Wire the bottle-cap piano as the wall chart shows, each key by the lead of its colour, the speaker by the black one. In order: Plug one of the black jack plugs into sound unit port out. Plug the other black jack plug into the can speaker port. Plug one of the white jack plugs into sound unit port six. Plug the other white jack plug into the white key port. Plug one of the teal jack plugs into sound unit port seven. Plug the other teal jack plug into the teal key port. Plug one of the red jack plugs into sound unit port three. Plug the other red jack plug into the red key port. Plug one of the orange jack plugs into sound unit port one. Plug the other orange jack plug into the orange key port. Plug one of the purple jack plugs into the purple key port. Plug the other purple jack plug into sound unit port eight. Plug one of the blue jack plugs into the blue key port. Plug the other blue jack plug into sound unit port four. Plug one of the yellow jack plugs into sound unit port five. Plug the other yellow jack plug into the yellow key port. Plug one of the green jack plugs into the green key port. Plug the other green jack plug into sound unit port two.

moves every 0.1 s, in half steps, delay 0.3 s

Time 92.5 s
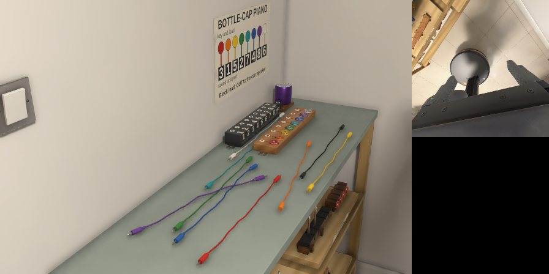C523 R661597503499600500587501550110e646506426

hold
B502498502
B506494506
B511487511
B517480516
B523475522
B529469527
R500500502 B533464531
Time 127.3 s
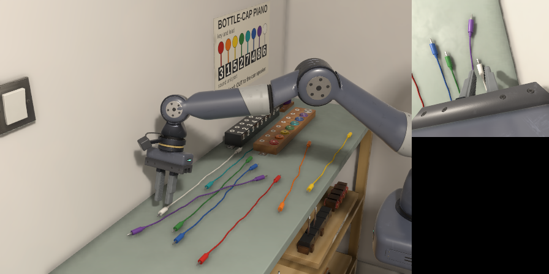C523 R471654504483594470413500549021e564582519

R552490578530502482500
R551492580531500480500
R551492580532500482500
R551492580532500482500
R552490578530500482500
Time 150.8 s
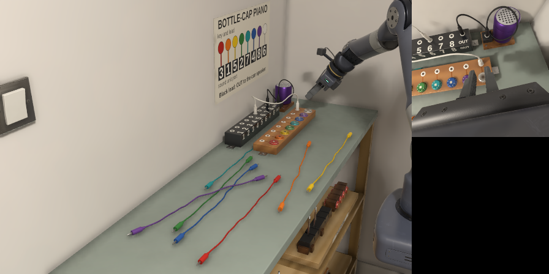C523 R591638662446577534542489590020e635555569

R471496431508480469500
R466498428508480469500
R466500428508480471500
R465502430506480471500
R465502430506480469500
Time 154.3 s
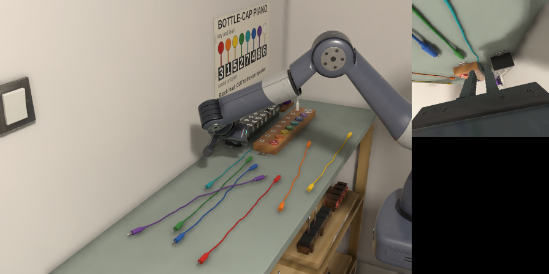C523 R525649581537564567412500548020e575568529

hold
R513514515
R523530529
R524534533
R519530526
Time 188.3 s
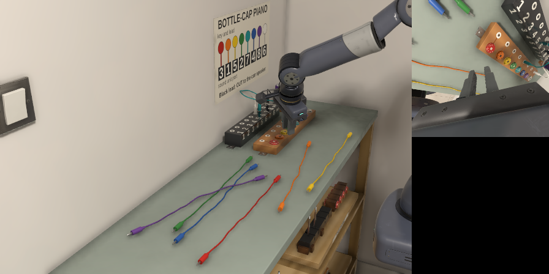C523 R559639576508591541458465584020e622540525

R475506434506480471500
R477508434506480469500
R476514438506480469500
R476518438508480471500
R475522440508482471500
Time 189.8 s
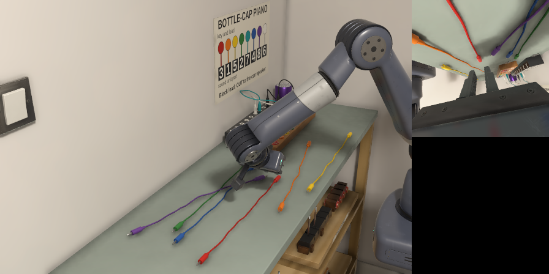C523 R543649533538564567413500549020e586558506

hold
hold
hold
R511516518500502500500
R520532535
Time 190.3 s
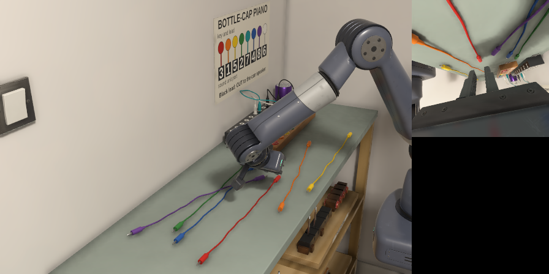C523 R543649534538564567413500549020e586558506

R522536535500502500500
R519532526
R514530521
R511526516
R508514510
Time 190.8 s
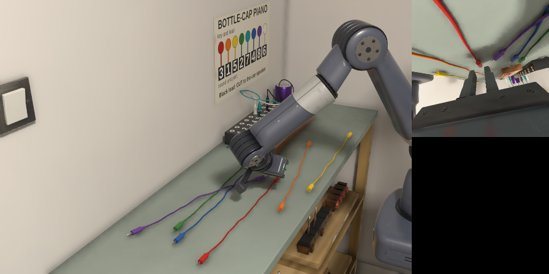C523 R546655540539564566414500551020e584559508

hold
hold
R502500502500500500480
hold
hold
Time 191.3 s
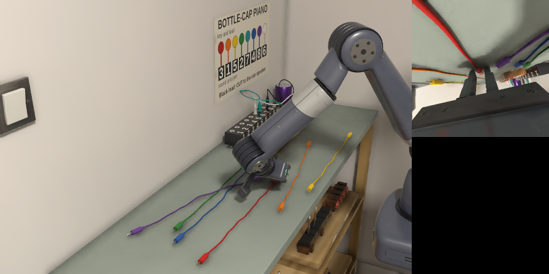C523 R548660542539564566414500551020e583560510

hold
hold
hold
hold
hold
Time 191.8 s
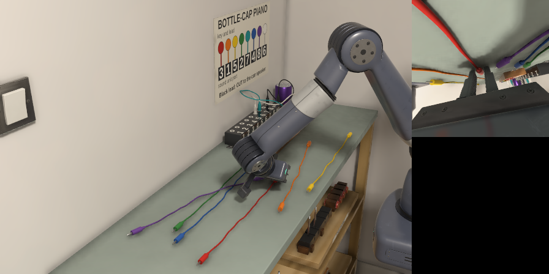C523 R548660542539564566414500551014e582560510

hold
hold
R511472516498504508500
R520446531497510514500
R533440548494514517500
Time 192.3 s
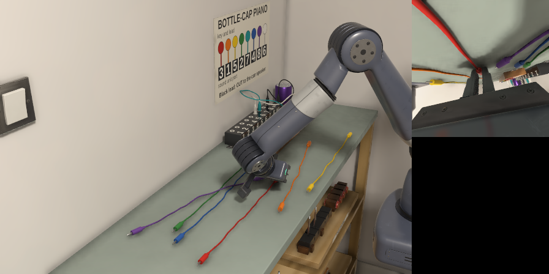C523 R548660542539564566414500551011e582560510

R541450561494516519500
R548462575495516524500
R551474580495516524500
R554480584495518524500
R556482587495518525500
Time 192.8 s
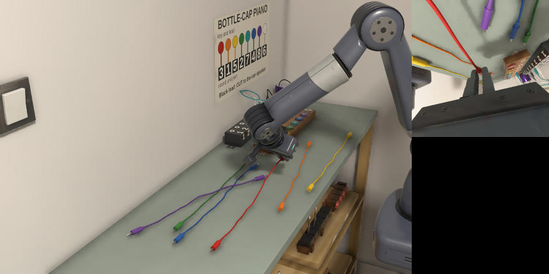C523 R555648555536572559421490560011e596550517

R554484586495518525500
R554484586495518524500
R554484586495518524500
R552482586495516524500
R552482588495516525500
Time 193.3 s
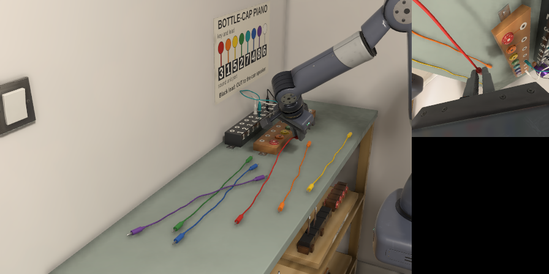C523 R569643579527583549436477574011e614542525

R554482588495518524500
R552482586495518524500
R552484586493518525500
R552484586495518524500
R552482588495518524500
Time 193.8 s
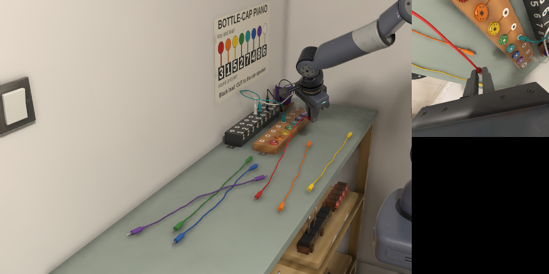C523 R583638603514590540456469584011e626540530

R547482583495518524500
R538482573495518524500
R515480548495518524500
R488478518495518524500
R456476485495518525500
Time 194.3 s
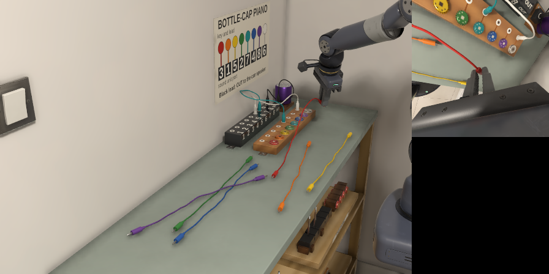C523 R596634627499594533479467592011e631541538

R431472459495516525500
R417472445495516524500
R412474441493518525500
R411476443493518527500
R411478454493516525500
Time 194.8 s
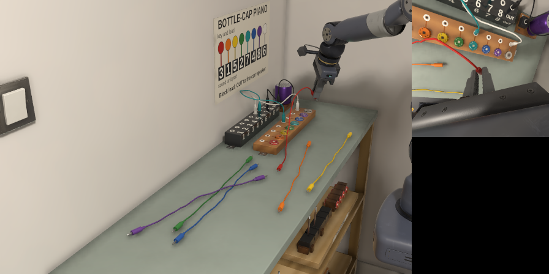C523 R586627625482594530502470595011e632541539

R406486471495516525500
R404496493495518525500
R401508515493518525500
R400516531493516525500
R403524538494516527500
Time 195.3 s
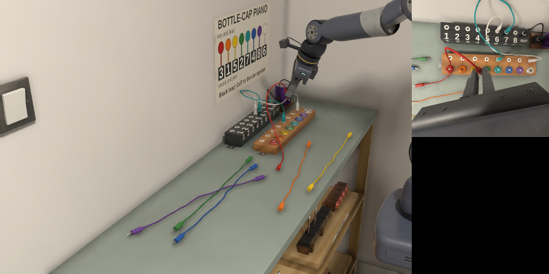C523 R561622613466589529524479595011e630540533

R413532538497518526500
R429546530495516524500
R446558526496514522500
R465564520497510516500
R482560511500506510500
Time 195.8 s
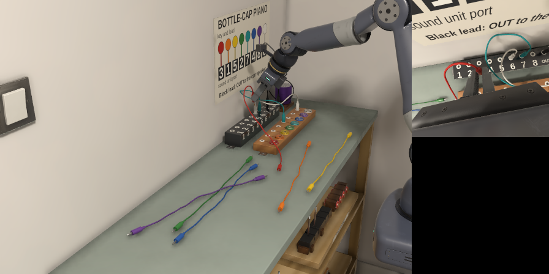C523 R535628621451582530543493590011e618546544

R495538505501504506500
R502514502
hold
hold
R500498498
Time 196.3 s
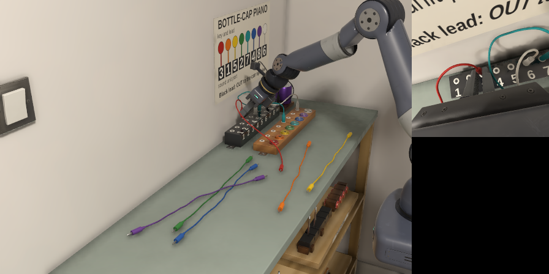C523 R528642624445577532550500586011e610552552

hold
hold
hold
R502504500
R504510501
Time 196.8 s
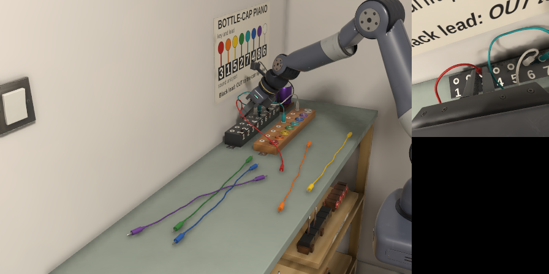C523 R528642624445577532550500587011e610552553

R504514499
R502516498
R500520500
R502528500
R504534501
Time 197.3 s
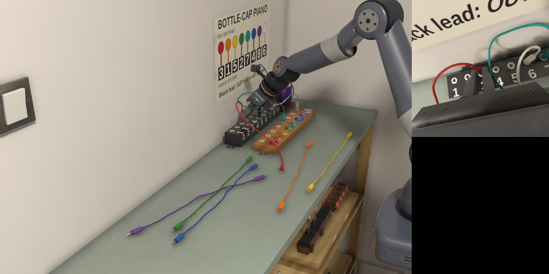C523 R528644624445577532550500587011e609552553

R504530501
R504528501
R504518501
R504510501
R504500501
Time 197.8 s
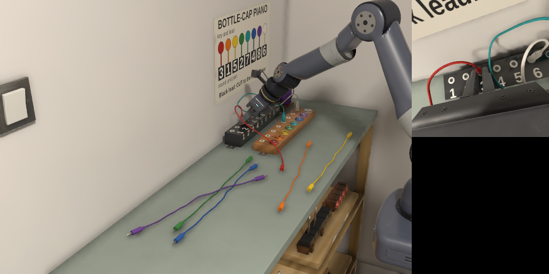C523 R528648624443575533550500587011e608554555

R504498501
hold
hold
hold
hold
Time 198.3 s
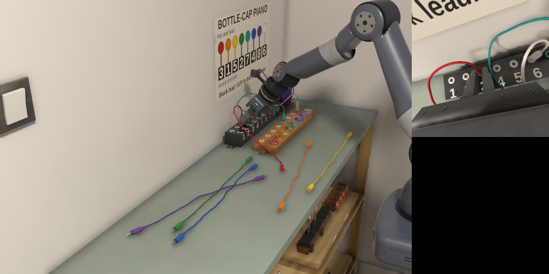C523 R528648624444576532550500587011e608554555

hold
hold
hold
R504498501500500500510
R504498501500500500509
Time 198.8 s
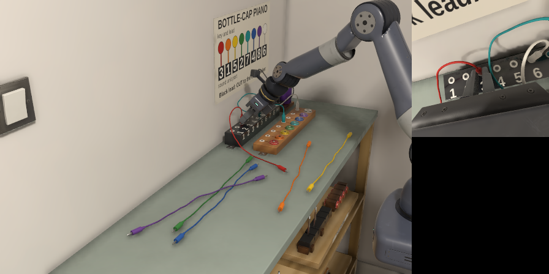C523 R528648624444577532550500587011e608554555

hold
hold
hold
hold
hold
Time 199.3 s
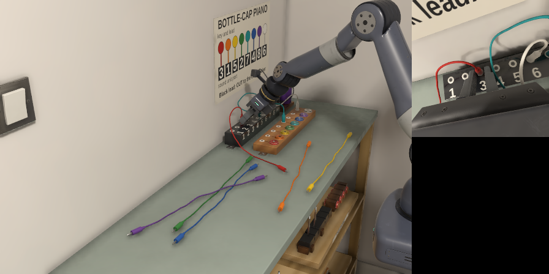C523 R528648624444577532550500587020e608554555

hold
R500498498
hold
R500498498
hold
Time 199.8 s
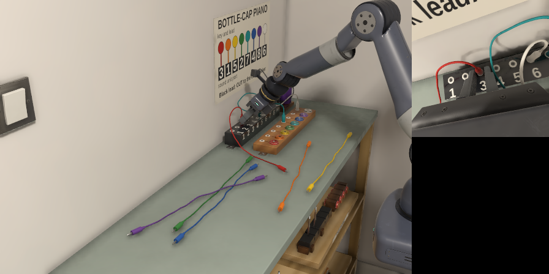C523 R528648624444577532550500587020e608554555

hold
R516470491
R530440482
R535422478496502497500
R530420482493504493500
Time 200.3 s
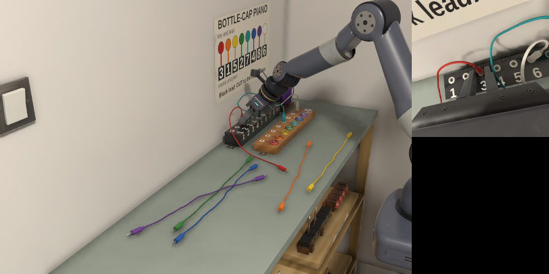C523 R528647624444577532550500587020e608554554

R532424482488506487500
R537432479483508484500
R548448475477510481500
R557464469474512476500
R565474462473512474500
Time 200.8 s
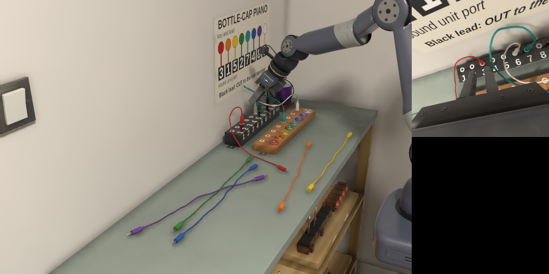C523 R537627618451582529553502585020e618546545

R568478457472512476500
R568482455472512476500
R564486454472510476500
R546494452472510476500
R527504448472512476500
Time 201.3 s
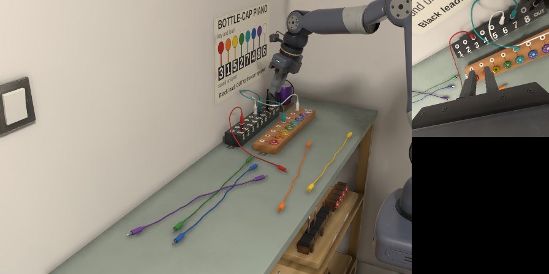C523 R554618609472595511563509577020e623543540

R504518442473512474500
R484528438473512474500
R472534435472510476500
R468534436472510476500
R468534438472512476500
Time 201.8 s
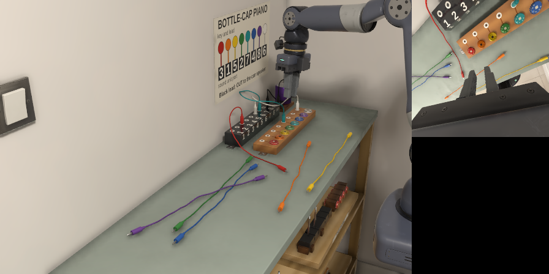C523 R562619594495599489573511567020e622543540

R468536438472512478500
R473542443474512478500
R475548450474512476500
R482554460472512476500
R486560467472512478500
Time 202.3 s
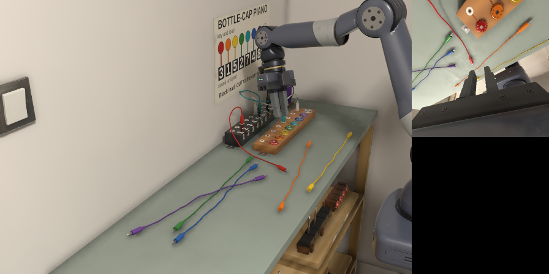C523 R553629577515592464582509556020e608550546

R488564469474510478500
R489560471476510479500
R493538482484508487500
hold
hold
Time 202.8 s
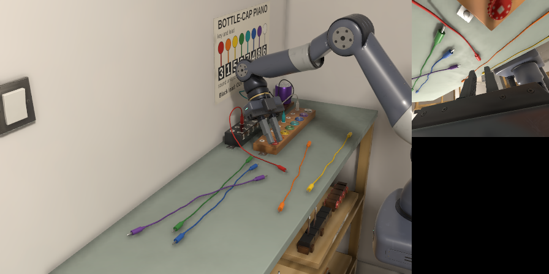C523 R548645567530574440589501546020e593563555

hold
hold
hold
hold
R504498501
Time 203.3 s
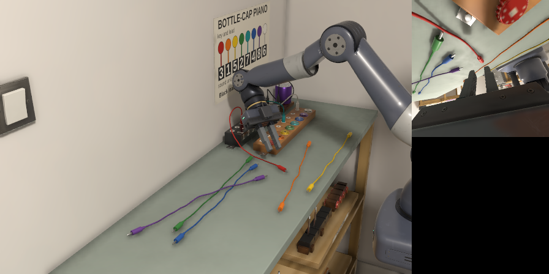C523 R548648565531571436590500543020e589568557

hold
hold
R502500498
hold
R506508491
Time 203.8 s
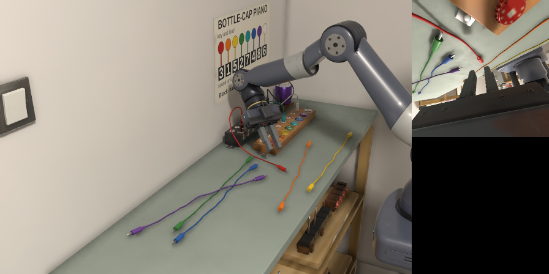C523 R548648566531571436590500543020e590567558

R515524476
R519534467
R518534469
R515532476
R512528482
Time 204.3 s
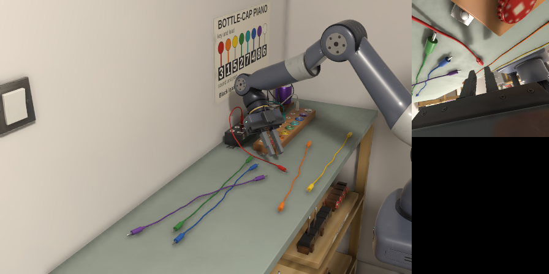C523 R550652562531570436590500543020e590567557

R507520487
R503508495
hold
R502498500500498500480
hold
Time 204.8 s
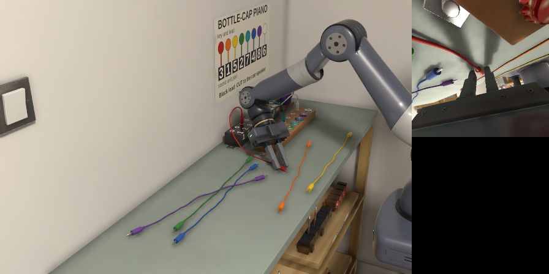C523 R553660557531571436590500543020e589566555

hold
hold
hold
hold
R503482505507498507500
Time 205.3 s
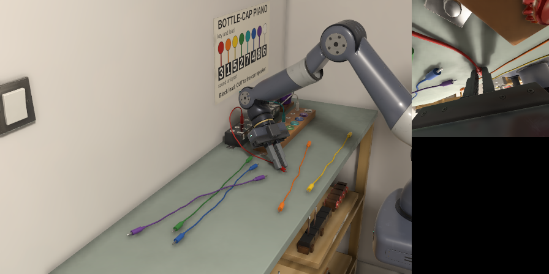C523 R553659557532571436590500544011e589567555

R504464511513494515500
R505460517518490520500
R504464521520488520500
R505466526524488523500
R505468527525488526500
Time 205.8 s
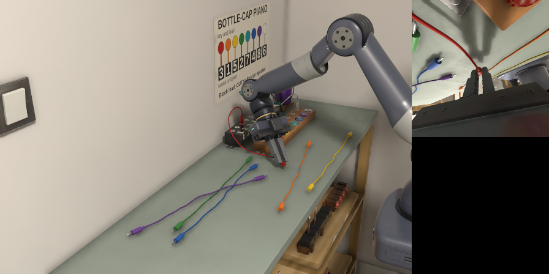C523 R553655559528577442588503547011e592562553

R505470527525486526500
R504470529525486526500
R504470531523488525500
R505470534523488525500
R505470534525488526500
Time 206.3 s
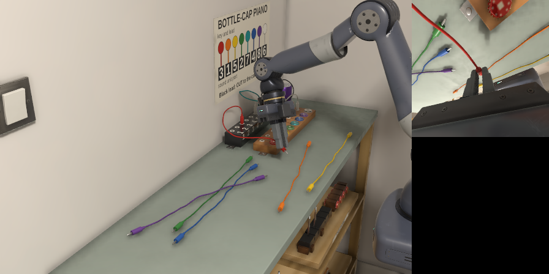C523 R554646566513592464580511559011e604551545

R506470532525486526500
R504470531525486526500
R502472533525488526500
R499478535525488526500
R493486535525486526500
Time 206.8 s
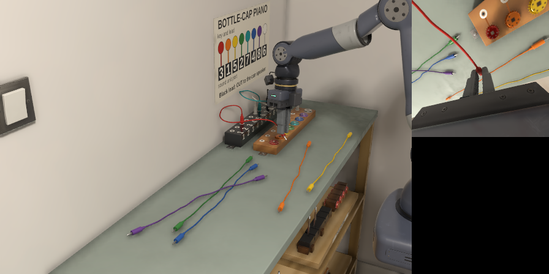C523 R554638575492599487568515571011e617543537

R486496538525486526500
R484504540525488526500
R482510539525488526500
R480512537523486525500
R477514534523486527500
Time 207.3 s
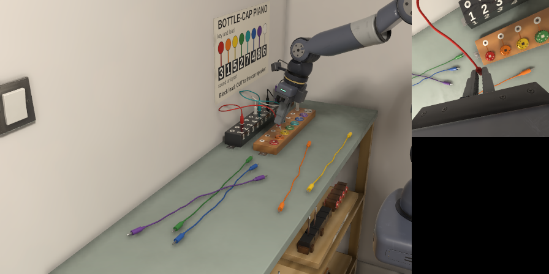C523 R552635585468595507555512582011e626540531

R475516532525488527500
R478520526523488525500
R480526518520490520500
R485534513515492515500
R491538506510494510500
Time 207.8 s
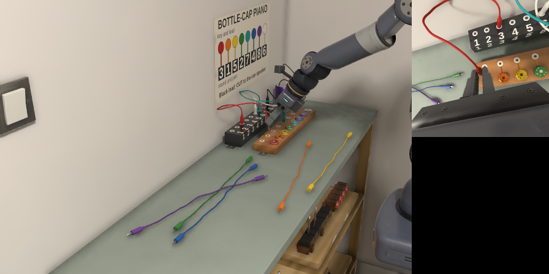C523 R546639595444580522543505590011e626540533

R495524503
R500506500504500503500
hold
hold
hold
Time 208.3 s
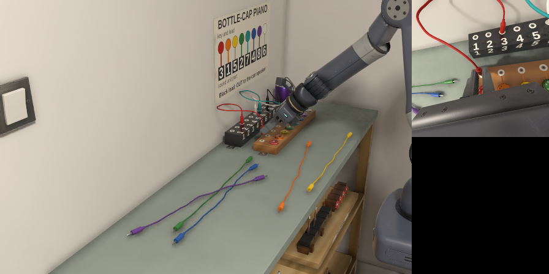C523 R543646598435571527538499593011e621543540

hold
R500504500499498504500
R500510500501498506500
R500514500501500504500
R502516500
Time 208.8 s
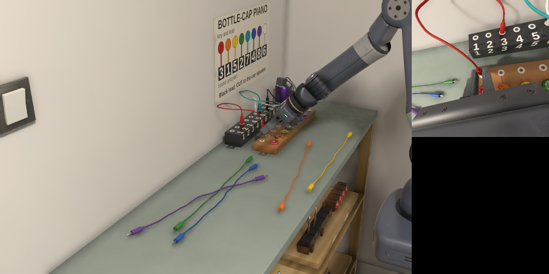C523 R543646597434570527538499593011e621543539

R502520500
R502526498
R502530500
R502530500
R502526500
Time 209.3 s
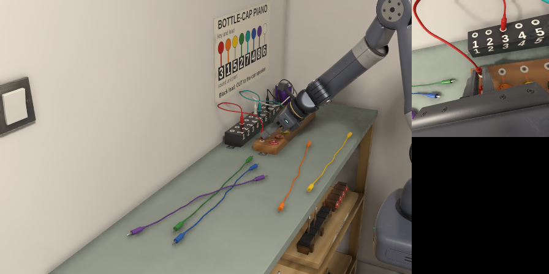C523 R542651598432568527537500593011e619544542

hold
R504510499
R504500499
R504498499
hold
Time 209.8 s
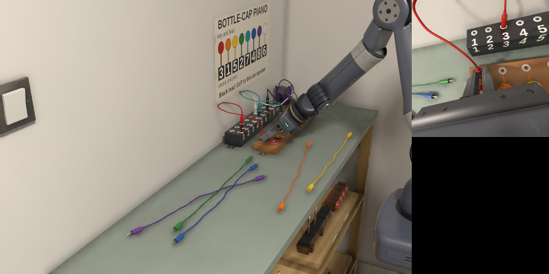C523 R542652598431567528537500593011e617546544

hold
R504498499500500498510
R504498499500500500509
hold
hold
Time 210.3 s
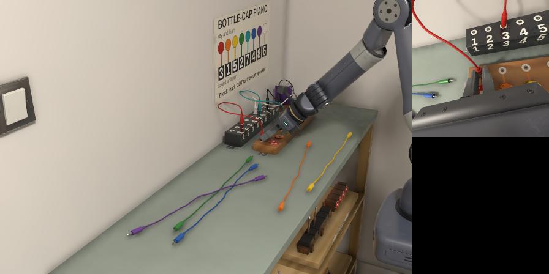C523 R542652598432568527537500593011e618545544

R500500500
hold
hold
hold
hold
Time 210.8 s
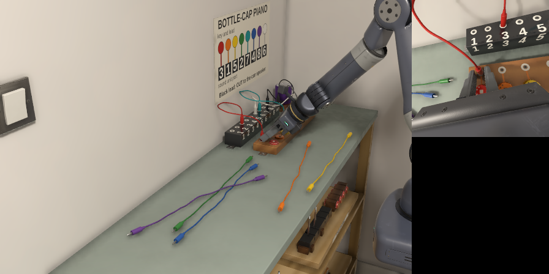C523 R543652598432568527537500593020e618545544

hold
R498498500
hold
R500500498
hold
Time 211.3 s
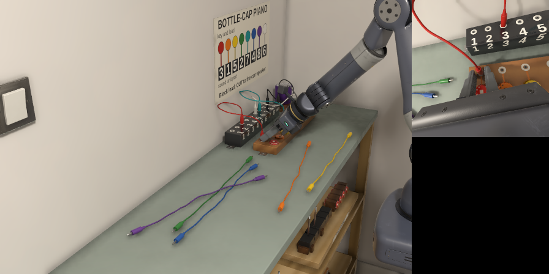C523 R543652597432568527537500593020e618545544

hold
R518482493503498496500
R531466486504494491500
R532462484505490485500
R525470489508486481500
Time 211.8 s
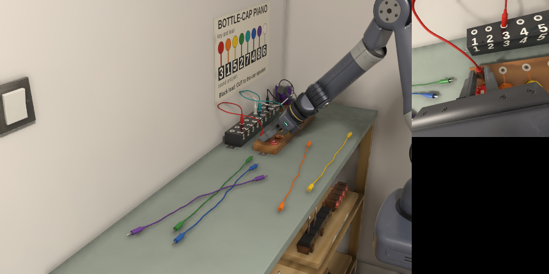C523 R543652597433569527537500593020e618545543

R520476494511484476500
R518480493512482472500
R516480493512480470500
R515480495512480470500
R515478497512480470500
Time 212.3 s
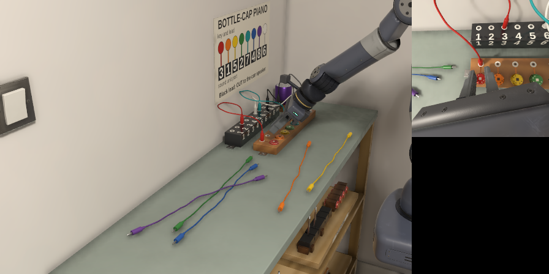C523 R550643594442578525524487596020e626541534

R515480495512480470500
R517478495512480470500
R515478495512480470500
R517484495512480470500
R519492496512480470500
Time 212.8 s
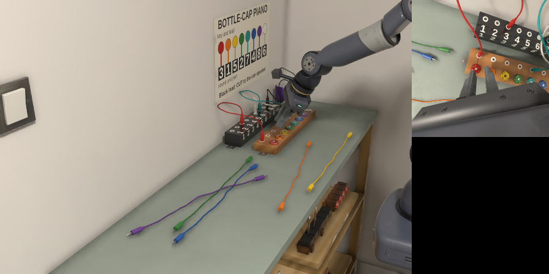C523 R554638592461588526499471596020e628539530

R523498497512480472500
R525504497512480472500
R527510497512480470500
R527512497512480470500
R527512497512480472500
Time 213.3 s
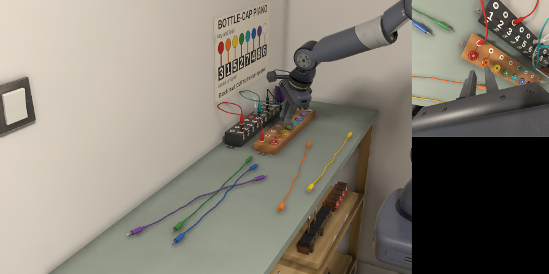C523 R559635591481593532472464589020e628539527

R527510497512480472500
R527510497512480470500
R527510497512480470500
R527510497512480472500
R527510497512480472500
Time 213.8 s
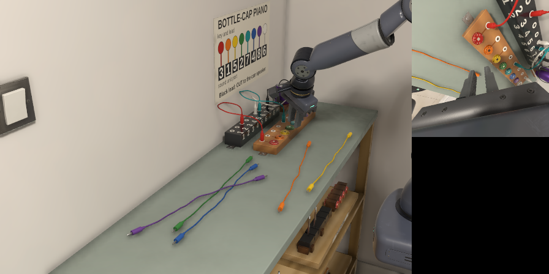C523 R566638591500591541446465577020e626539527

R525514499512480470500
R518516500514480470500
R516518501514480472500
R514518501512482472500
R512520500512480470500
